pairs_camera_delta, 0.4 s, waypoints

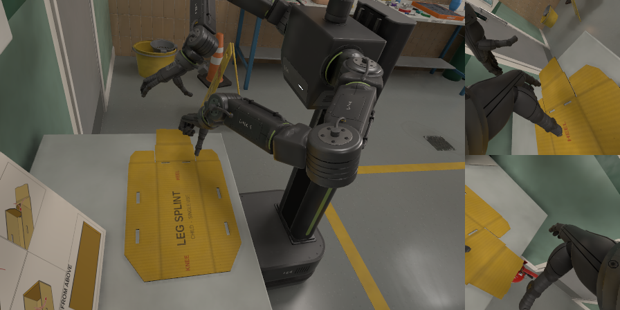R -201 -177 970, -15 75 65, -96 4 -27, 81, tips 12 -32 89, 18 110 90, 3 111 91, -11 111 88, -26 104 71. L -121 -38 909, -41 78 48, 45 62 -64, 61, tips 13 11 103, 13 -89 104, 5 -37 62, -8 -34 56, -18 -33 50. Base. Camera 1460, 15 -75 -65

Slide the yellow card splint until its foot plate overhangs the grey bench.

R: position x=+21 y=+93 z=+26 rotation rx=-0.5 ry=+0.4 rz=+0.6 thumb thumb_x=+1 thumb_y=+0 thumb_z=+0 index index_x=+0 index_y=-1 index_z=+0 middle middle_x=+0 middle_y=-1 middle_z=-1 ring ring_x=+0 ring_y=+0 ring_z=+0 little little_x=+0 little_y=+1 little_z=-1 | L: position x=-2 y=+10 z=+10 grip=-1 thumb thumb_x=+0 thumb_y=+0 thumb_z=+0 index index_x=+0 index_y=+0 index_z=+0 middle middle_x=+0 middle_y=+0 middle_z=+0 ring ring_x=+0 ring_y=+0 ring_z=+0 little little_x=+0 little_y=+0 little_z=+0
